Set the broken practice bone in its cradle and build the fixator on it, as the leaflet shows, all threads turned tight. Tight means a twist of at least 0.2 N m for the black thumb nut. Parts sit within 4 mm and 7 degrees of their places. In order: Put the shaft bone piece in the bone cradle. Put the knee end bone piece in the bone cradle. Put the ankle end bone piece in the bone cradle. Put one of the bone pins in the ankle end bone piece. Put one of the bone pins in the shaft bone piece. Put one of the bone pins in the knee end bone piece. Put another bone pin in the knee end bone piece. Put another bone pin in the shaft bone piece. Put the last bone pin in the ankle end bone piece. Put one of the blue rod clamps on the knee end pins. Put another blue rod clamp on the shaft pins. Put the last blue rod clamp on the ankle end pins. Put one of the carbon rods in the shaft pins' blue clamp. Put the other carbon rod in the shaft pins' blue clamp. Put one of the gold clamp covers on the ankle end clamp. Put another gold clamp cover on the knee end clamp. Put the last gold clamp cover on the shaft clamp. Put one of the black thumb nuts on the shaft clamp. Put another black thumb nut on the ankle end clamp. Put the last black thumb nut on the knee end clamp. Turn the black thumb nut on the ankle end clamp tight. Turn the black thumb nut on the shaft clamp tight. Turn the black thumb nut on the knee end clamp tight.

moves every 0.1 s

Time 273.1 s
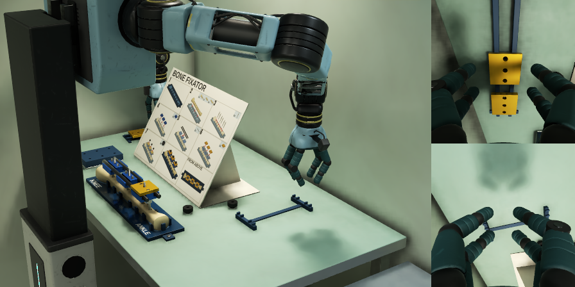C522 R556670607500600501405500467024t518480631i519521631m481520631r481480631e540575543 L455692770500600500542500409070t519543631i519457631m481457631r481543631e408587735

hold
hold
L500498498
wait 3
L501504498
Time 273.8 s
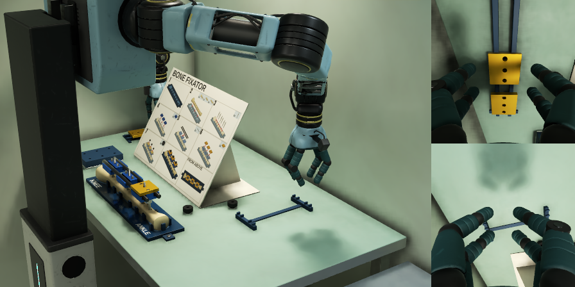C522 R556670607500600501405500467024t518480631i519521631m481520631r481480631e540575544 L455692770500600500542500409070t519543631i519457631m481457631r481543631e408586735

L502509498
L502514498
L501515498
L500515498
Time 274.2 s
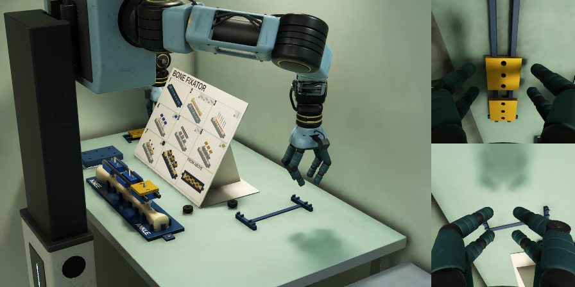C522 R557670607500600501405500467024t518480631i519521631m481520631r481480631e540575544 L456696770500600500542500409070t519543631i519457631m481457631r481543631e411589734

L499513498
L500510499
L499507500
hold
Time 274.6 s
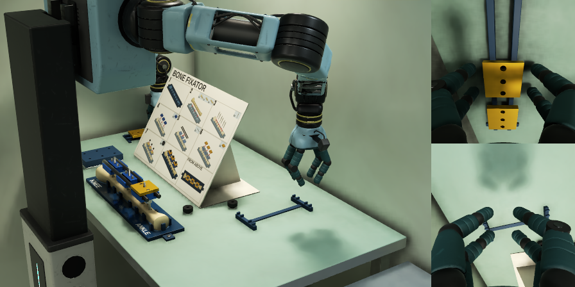C522 R556670607500600501405500467024t518480631i519521631m481520631r481480631e540575543 L456700770500600500542500409070t519543631i519457631m481457631r481543631e413592734

hold
hold
hold
Lt500487500i500512500m500512500r500488500
hold
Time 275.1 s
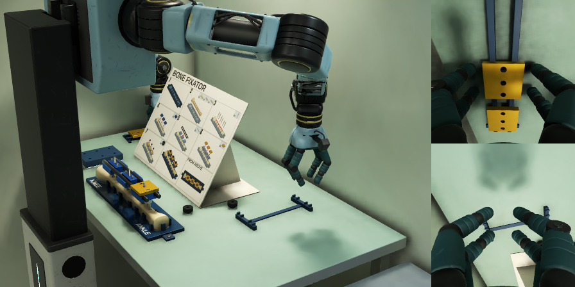C522 R556670607500600501405500467024t518480631i519521631m481520631r481480631e540575543 L456700770500600500542500409066t519541631i519459631m481459631r481541631e413592734

Li500511500m500511500r500489500
Lt500494500i500511499m500511499r500489499
Lt500487497i500522495m500521495r500479495
Lt500480494i500531490m500531490r500470490
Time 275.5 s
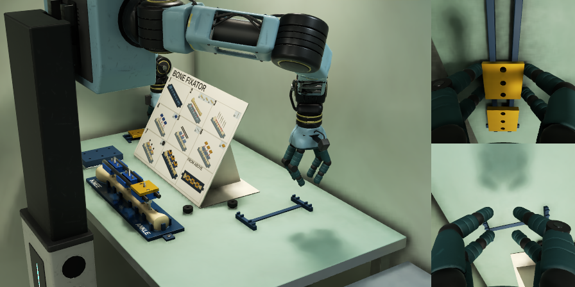C522 R556670607500600501405500467024t518480631i519521631m481520631r481480631e540575544 L456700770500600500542500409047t519531631i519468631m481469631r481531631e413592734

L499495498t500482495i500527492m500527492r500473492
L499488498t500486497i500524494m500523494r500477494
L498481499t500488498i500521495m500520495r500481495
L497477499t500490498i500519495m500518495r500483496
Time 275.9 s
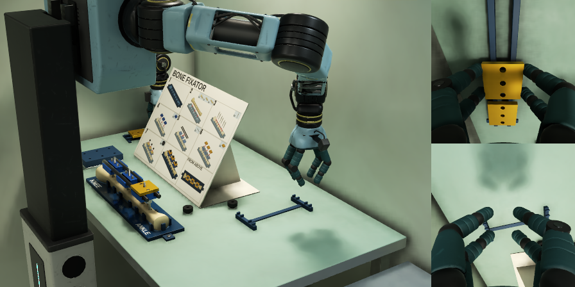C522 R557671607500600500405500467024t518480631i519521631m481520631r481480631e540575543 L455696770500600500542500409046t519531630i519468631m481469631r481531631e411590734

L497479500t500490498i500517496m500517496r500484496
L497486499t500491498m500516496r500485496
Lr500485497
Lt500490498
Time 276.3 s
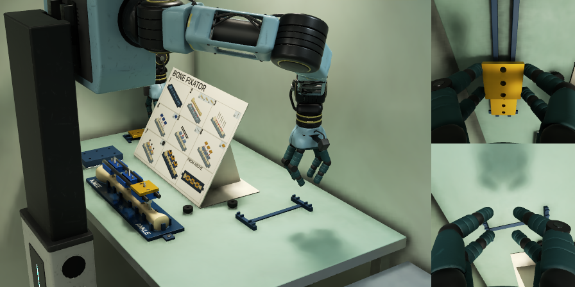C522 R556670607500600500405500467024t518480631i519521631m481520631r481480631e540575544 L455692770500600500542500409047t519531630i519468631m481469631r481532631e408587735

Lt500489498m500517496r500483496
L500499499
B499500500
B491500500
B476500499
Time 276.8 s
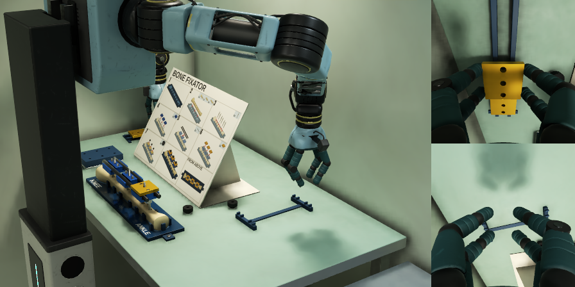C522 R556671607499600500405500467024t518480631i519521631m481520631r481480631e539575543 L454693769500600500542500409047t519531630i519468631m481469631r481532631e407587734

L497498498500500500500 B460501498
B450501497
B449501498
B457500498
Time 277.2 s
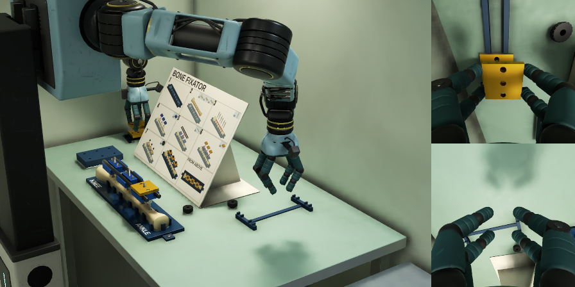C522 R536670594500600501405501468024t518480631i519521631m481520631r481480631e523575532 L436691758500600500541500409047t519531630i519468631m481469631r481532631e392586725

B472500499
L508503503
hold
hold
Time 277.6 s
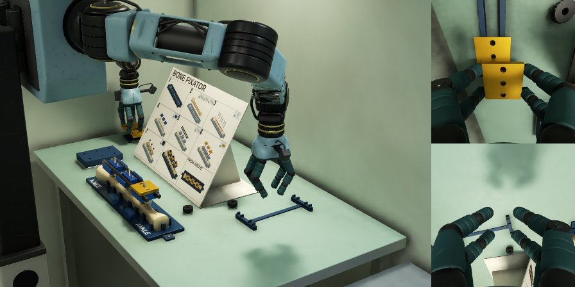C522 R534671592500600500405500468024t518480631i519521631m481520631r481480631e517575529 L434692756500600500541500409047t519531630i519468631m481469631r481532631e387587721

hold
hold
hold
hold
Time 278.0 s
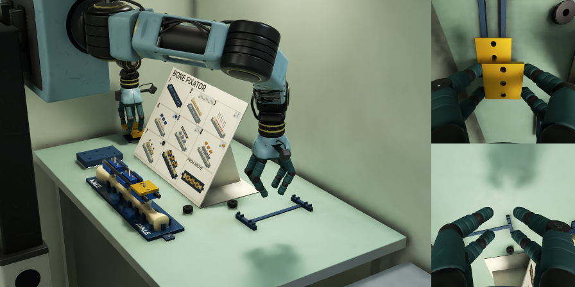C522 R533670592500600501405500468024t518480631i519521631m481520631r481480631e517575528 L433692756500600500541500409047t519531630i519468631m481469631r481532631e387587721

hold
hold
hold
hold
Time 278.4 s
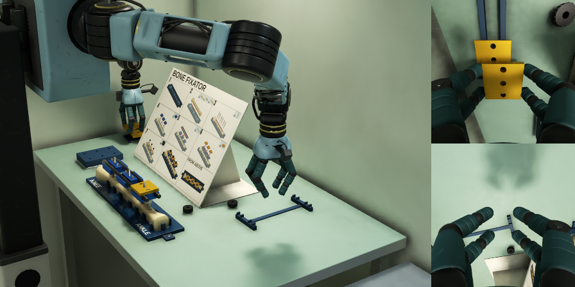C522 R534671592500600500405500468024t518480631i519521631m481520631r481480631e517575529 L434693756500600500541500409047t519531630i519468631m481469631r481532631e387587721

hold
L498490489500504500500
L498482480500509500500
L498471467500515500500
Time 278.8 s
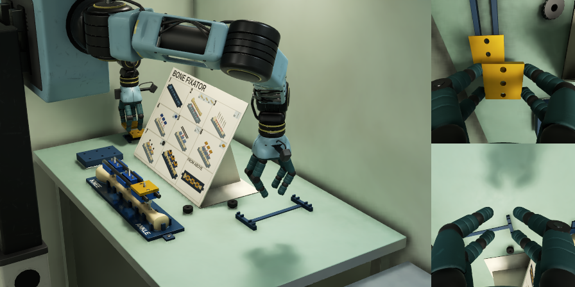C522 R534670592500600500405500468024t518480631i519521631m481520631r481480631e517575529 L433689752500600500536500407047t519531630i519468631m481469631r481532631e385585721

L497465457500520500500
L497462446500525500500
L496463439500528500500i500518495
L495467434499530500500
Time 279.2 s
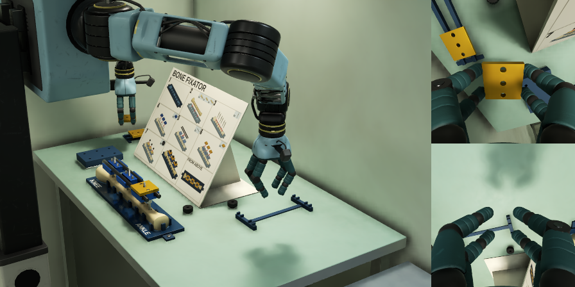C522 R534670592500600500405500468024t518480631i519521631m481520631r481480631e517575529 L432677735500600501508501400047t519531630i519468631m481469631r481532631e372579720

L495474432499531500500
L496482429499533500500
L496490428499534500500
L495496426499534500500
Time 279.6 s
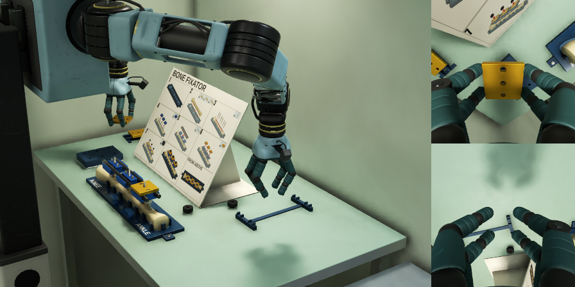C522 R534670592500600500405500468024t518480631i519521631m481520631r481480631e517575529 L431671712500600501471501404047t519531630i519468631m481469631r481532631e365577718

L495498426499534500500
L494499425499534500500
L495499426499534500500e524509507
L495500428499533500500
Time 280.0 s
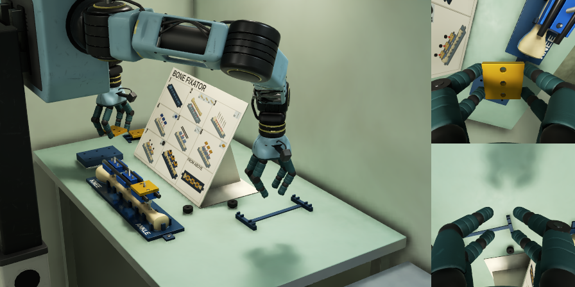C522 R534670592500600501405500468024t518480631i519521631m481520631r481480631e517575529 L429671687500600501437501423047t519531630i519468631m481469631r481532631e369579719

L495501433499532500500
L495505444499526500500
L496509457499520500500
L498509474499512500500
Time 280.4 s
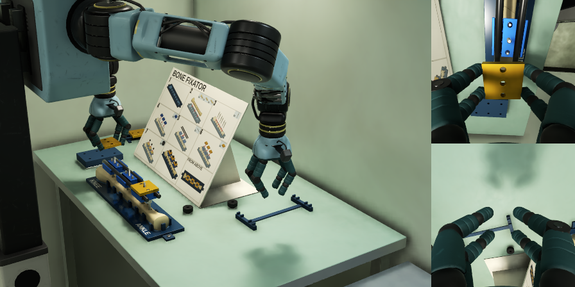C522 R534671592500600501405500468024t518480631i519521631m481520631r481480631e517575529 L428673670501600500417501445047t519531630i519468631m481469631r481532631e381585721

L498505487
hold
hold
hold
L499500500
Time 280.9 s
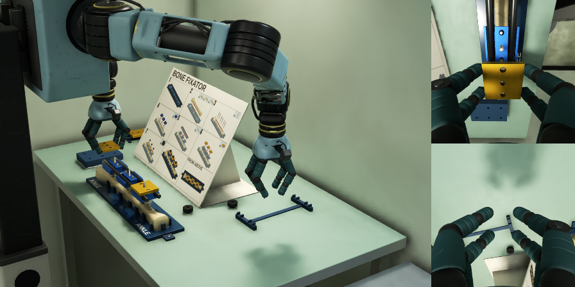C522 R534670592500600501405500468024t518480631i519521631m481520631r481480631e517575529 L428674668500600500415500447047t519531630i519468631m481469631r481532631e384586721

hold
hold
L499501501
hold
hold
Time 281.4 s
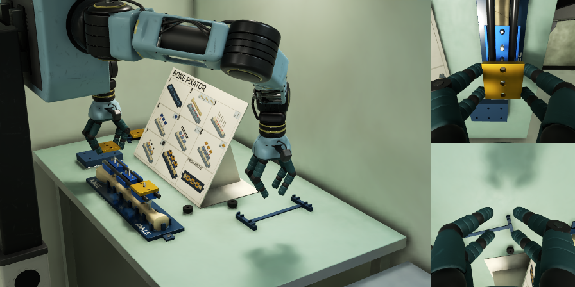C522 R534671592500600501405500468024t518480631i519521631m481520631r481480631e517575529 L428675668500600500415500447047t519531630i519468631m481469631r481532631e383586721

hold
hold
L502500494
L506501489
L509501485
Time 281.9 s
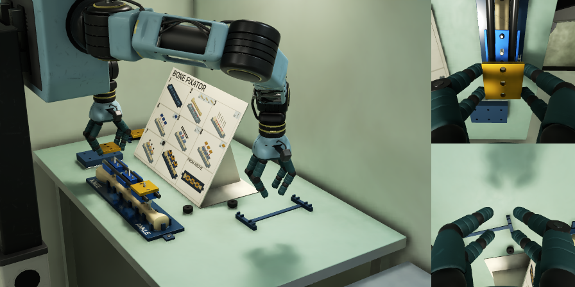C522 R534670592500600501405500468024t518480631i519521631m481520631r481480631e517575529 L429675666500600500415500447047t519531630i519468631m481469631r481532631e385587721

L510501484501501500500
L510501484
L509502485
L507502487
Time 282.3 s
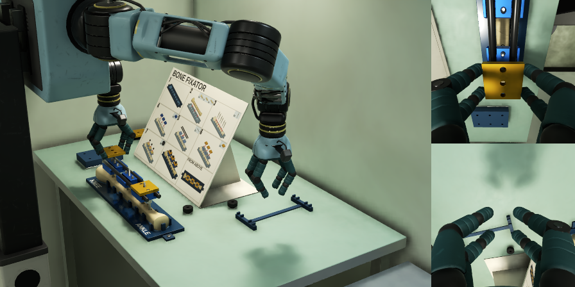C522 R534671592500600501405500468024t518480631i519521631m481520631r481480631e517575529 L433676661500600501415500448047t519531630i519468631m481469631r481532631e393591720

L505502491
L502502495
L500503498
L499503499
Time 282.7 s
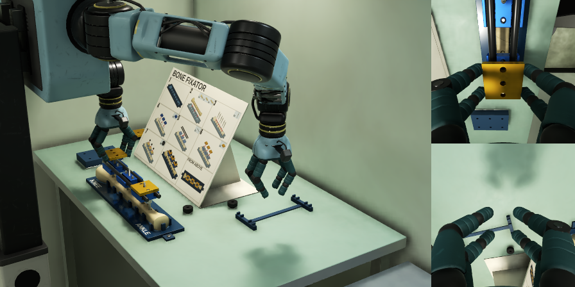C522 R534671592500600501405500468024t518480631i519521631m481520631r481480631e517575529 L434676659500600500415500448047t519531630i519468631m481469631r481532631e397592719

L499503500
L499503500
L499503500
L499503499
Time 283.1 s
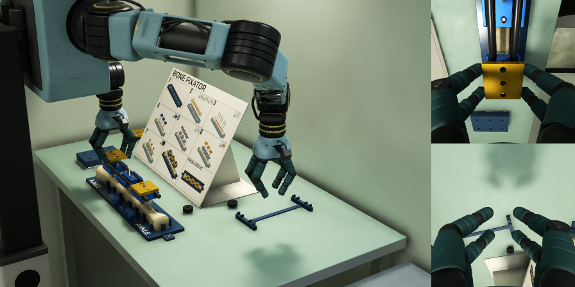C522 R534671592500600501405500468024t518480631i519521631m481520631r481480631e517575529 L434678659500600500415500448047t519531630i519468631m481469631r481532631e397593719

L499503499
hold
hold
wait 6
L498501499
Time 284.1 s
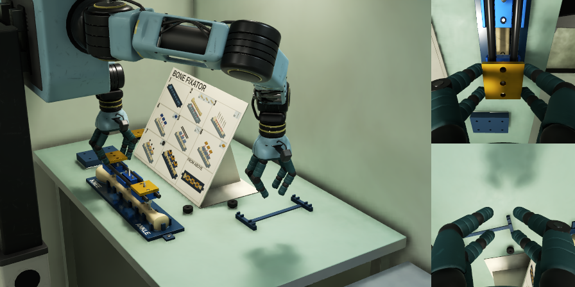C522 R534671592500600501405500468024t518480631i519521631m481520631r481480631e517575529 L434678659500600500415500448047t519531630i519468631m481469631r481532631e397593719

L498503499
L499506499e504501500
L499507500e505501499
L500507500
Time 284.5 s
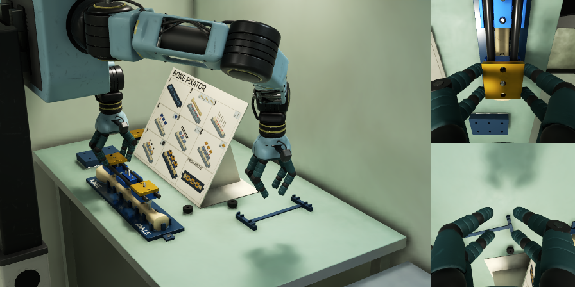C522 R534671592500600501405500468024t518480631i519521631m481520631r481480631e517575529 L434680659500600500415500448047t519531630i519468631m481469631r481532631e398594719

L499506500
L499505500
L499504500
hold
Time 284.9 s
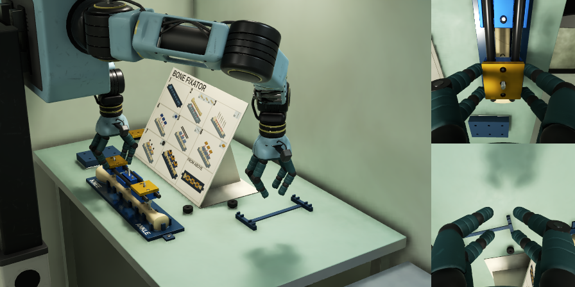C522 R534671592500600501405500468024t518480631i519521631m481520631r481480631e517575529 L434682659500600500415500448047t519531630i519468631m481469631r481532631e398595718

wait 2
Lt500491498i500514497m500513497r500486497
Lt500497499i500505499m500505499r500495499
Lt500501500i500499500m500499500r500501500
Lt500503500i500497500m500497500r500503500
Lt500505500i500495500m500495500r500505500
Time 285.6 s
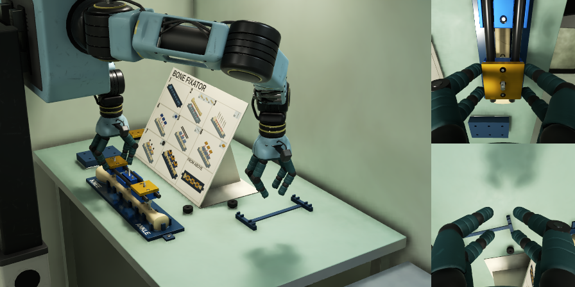C522 R534671592500600501405500468024t518480631i519521631m481520631r481480631e517575529 L434682659500600500415500448051t519533630i519466631m481466631r481534631e398595718

Lt500511500i500489500m500489500r500511500
Li500491500r500509500
Lt500506500m500493500
Lt500502500m500498500
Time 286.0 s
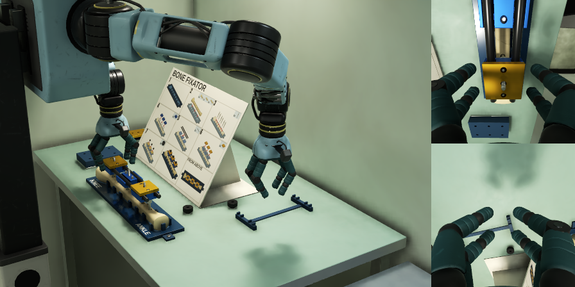C522 R534671592500600501405500468024t518480631i519521631m481520631r481480631e517575529 L434682659500600500415500448070t519543630i519457631m481457631r481543631e399595718

hold
L499499499
L499492499
L499484499
L499475500
L498471504500498500500
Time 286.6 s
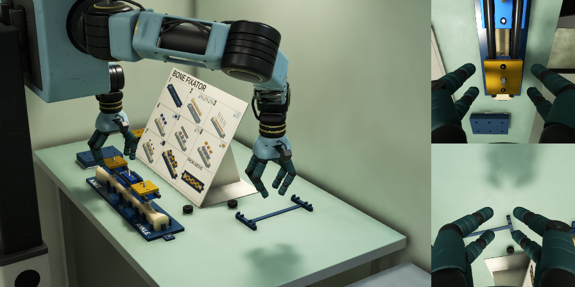C522 R534671592500600501405500468024t518480631i519521631m481520631r481480631e517575529 L434678659500600500415500448070t519543630i519457631m481457631r481543631e398593719

L496480523500488500500
L494494546500476500500
L492504564500466500500
L490507572500462500500
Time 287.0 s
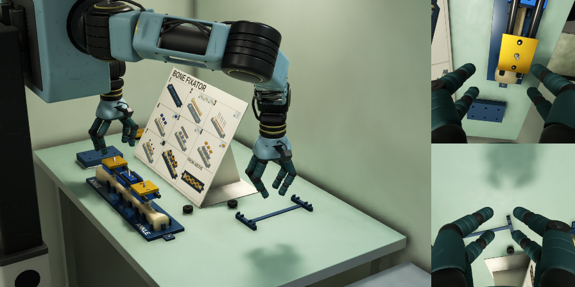C522 R534671592500600501405500468024t518480631i519521631m481520631r481480631e517575529 L433674671500600500428500431070t519543630i519457631m481457631r481543631e385586721

L490507574501461500500
L490507574501461500500
L491507573501461500500
L491506573501461500500
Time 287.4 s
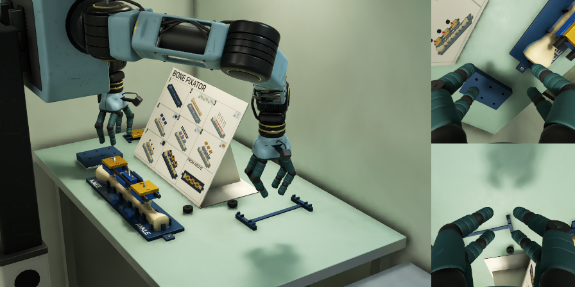C522 R534670592500600501405500468024t518480631i519521631m481520631r481480631e517575529 L430676696500600500465500406070t519543630i519457631m481457631r481543631e370580719

L491506573501461500500
L491506573501461500500
L491506571501462500500
L492506568501464500500
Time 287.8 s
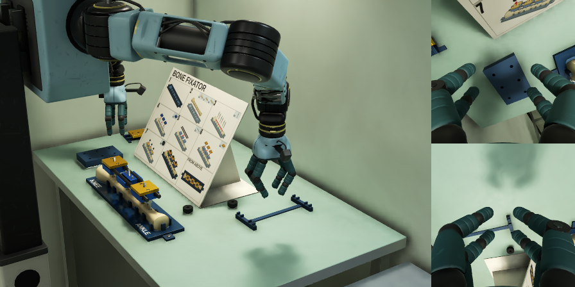C522 R534670592500600501405500468024t518480631i519521631m481520631r481480631e517575529 L427679720500600500510500401070t519543630i519457631m481457631r481543631e366578718

L493505558501469500500
L495503546501476500500
L499494532501485500500
L503484524
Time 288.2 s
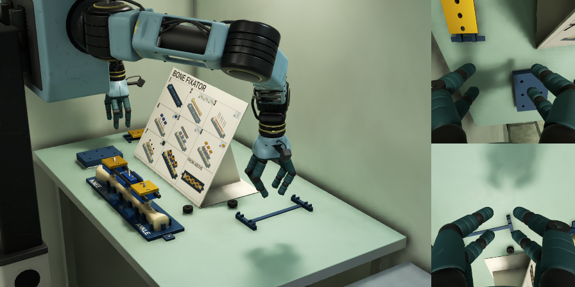C522 R534670592500600500405500468024t518480631i519521631m481520631r481480631e517575529 L426680738500600499540500408070t519543630i519457631m481457631r481543631e367579718

L508471521
L512462524
L515454528
L516450531
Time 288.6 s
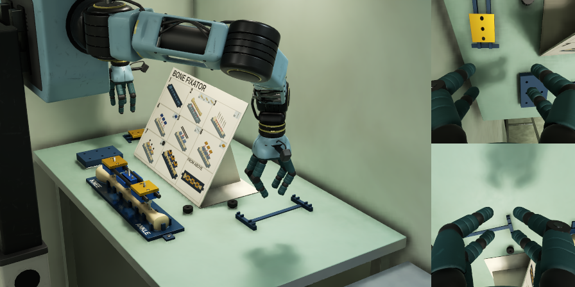C522 R534670592500600501405500468024t518480631i519521631m481520631r481480631e517575529 L429669746500600500542500409070t519543630i519457631m481457631r481543631e368577719

L517448532e512491506
L516448532
L515446530
L513451525
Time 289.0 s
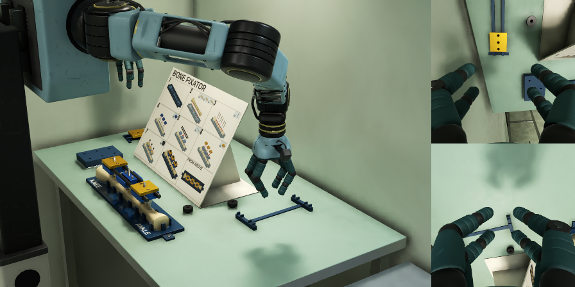C522 R534670592500600500405500468024t518480631i519521631m481520631r481480631e517575529 L435651757500600500542500409070t519543630i519457631m481457631r481543631e371574720

L509483517
L504521508
L500552502
L500564500
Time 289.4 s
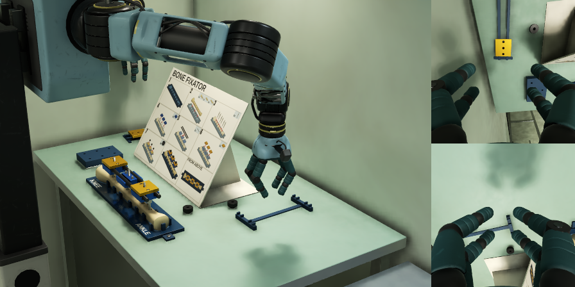C522 R534670592500600501405500468024t518480631i519521631m481520631r481480631e517575529 L437653762499600500542500409070t519543630i519457631m481457631r481543631e376575721

L499568499
L499568498
L499566498
L498562498e529525498
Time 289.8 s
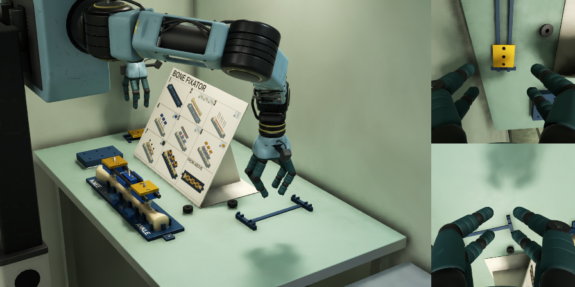C522 R534670592500600501405500468024t518480631i519521631m481520631r481480631e517575529 L437675762499600499542500409070t519543630i519457631m481457631r481543631e384582722

L498553498
L498541498
L499526498
hold
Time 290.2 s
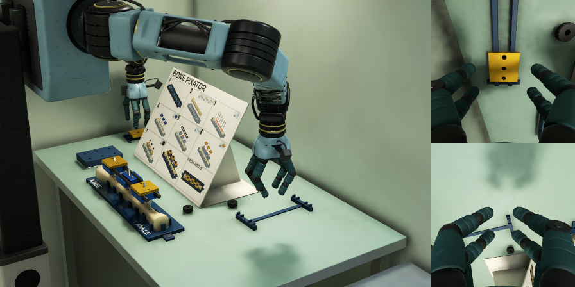C522 R534671592500600501405500468024t518480631i519521631m481520631r481480631e517575529 L437691762499600500542500409070t519543630i519457631m481457631r481543631e392589720

L499503499
hold
hold
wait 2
L500499499
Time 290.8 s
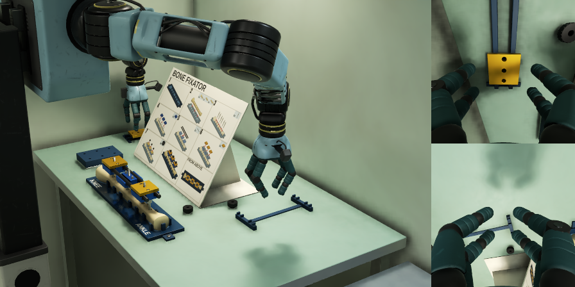C522 R534670592500600501405500468024t518480631i519521631m481520631r481480631e517575529 L437692762500600500542500409070t519543630i519457631m481457631r481543631e392590720

hold
L500499498
hold
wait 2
L500503499
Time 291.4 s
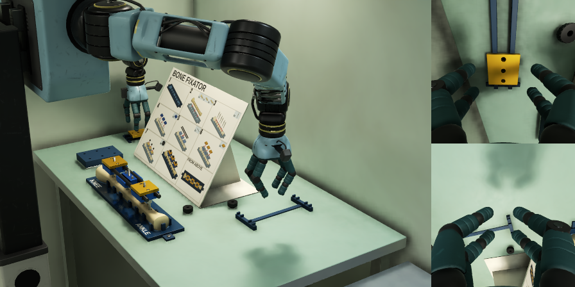C522 R534670592500600501405500468024t518480631i519521631m481520631r481480631e517575529 L437692761500600500542500409070t519543630i519457631m481457631r481543631e392590720

L500508499
L500513499
L500515499500500499500
L500515499
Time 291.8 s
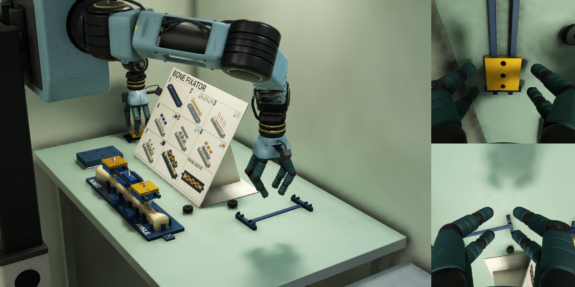C522 R534670592500600501405500468024t518480631i519521631m481520631r481480631e517575529 L438696761500600500542500409070t519543630i519457631m481457631r481543631e394593719

L499514499
L499511499
L499507499
hold
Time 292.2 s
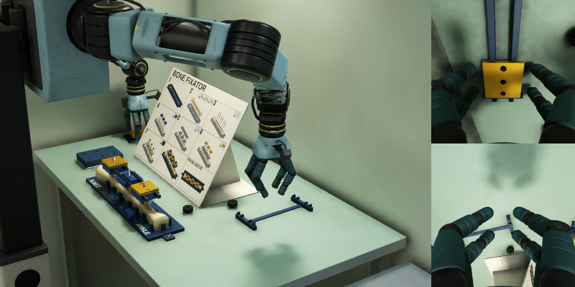C522 R534670592500600501405500468024t518480631i519521631m481520631r481480631e517575529 L438700761500600500542500409070t519543630i519457631m481457631r481543631e397596718

hold
hold
Lt500493500i500507500m500506500r500493500
Lt500487500i500513500m500512500r500487500
Lt500491501i500508501m500508501r500492501
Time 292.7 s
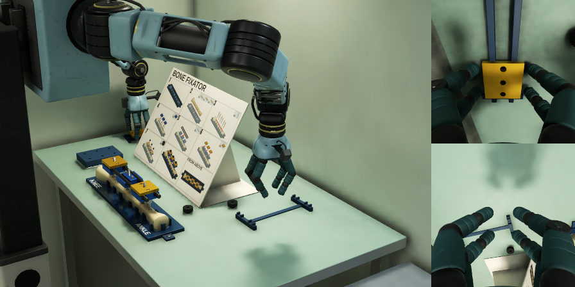C522 R534670592500600501405500468024t518480631i519521631m481520631r481480631e517575529 L438700761500600500542500409055t519535630i519464631m481464631r481536631e397596718

Lt500493500i500511499m500511499r500489499
Lt500497500i500504500m500504500r500496500
Lt500492499i500512498m500512498r500488498
Lt500483496i500525493m500525493r500475493
Lt500477493i500535488m500534488r500466488
L500498499t500480494i500530490m500530490r500470490
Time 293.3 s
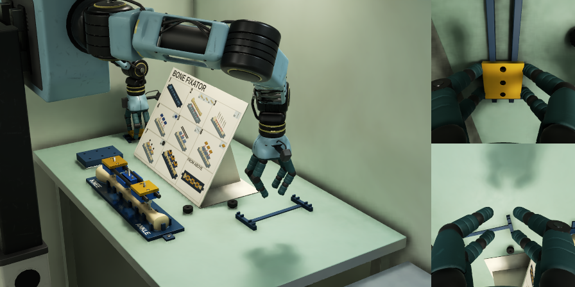C522 R534670592500600501405500468024t518480631i519521631m481520631r481480631e517575529 L438700762500600500542500409046t519530630i519468631m481469631r481531631e397596718

L500490499t500484496i500526492m500526492r500474492
L499480499t500487497i500523494m500523494r500478494
L499466499t500488498i500521495m500520495r500480495
L499454499t500489498i500519496m500519496r500482496
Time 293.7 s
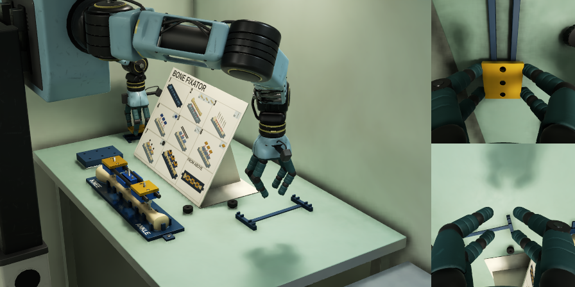C522 R534671592500600500405500468024t518480631i519521631m481520631r481480631e517575529 L438695762500600500542500409046t519531630i519468631m481468631r481531631e394592720

L499444498m500518496r500483496
L499437498t500489498i500518496
L499434498
L499433499
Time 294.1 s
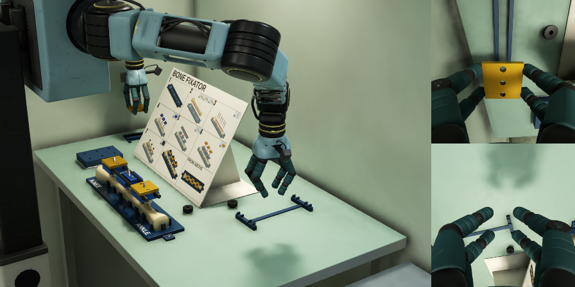C522 R534670592500600500405500468024t518480631i519521631m481520631r481480631e517575529 L438675761501600501542500409047t519531630i519468631m481468631r481531631e383582722

L499433499
L499433499
L500433499
L501433498499501501500
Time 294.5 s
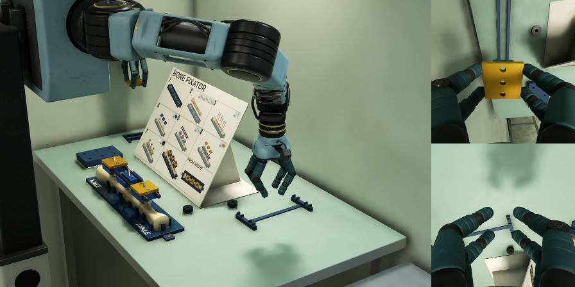C522 R534670592500600500405500468024t518480631i519521631m481520631r481480631e517575529 L438653762501600501542500409047t519531630i519468631m481468631r481531631e375575721

L509435491499503501500
L518440481499507501500
Re501500501 L531452468499511500500e511489503
L540465457500515500500e519490504
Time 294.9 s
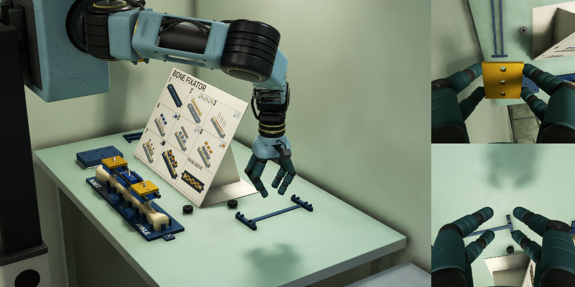C522 R534670592500600500405500468024t518480631i519521631m481520631r481480631e517575529 L442634757501600500536500407047t519531630i519468631m481468631r481531631e374572721

L544479449500519500500
L544489444500521501500
L541496441499522501500
L538501438499523500500
